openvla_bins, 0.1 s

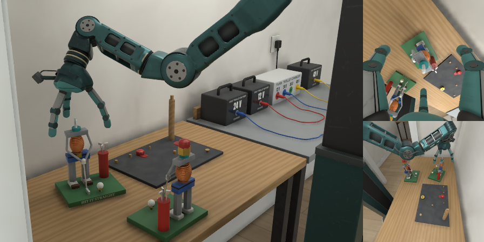R -282 3 1171, -3 94 34, 49 -28 83, 148, tips 0 -84 152, 73 42 152, -72 42 153. Camera 606, 2 -94 -34

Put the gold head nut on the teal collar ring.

128 124 126 128 128 128 255 128 128 128 128 128 128 128 128 128
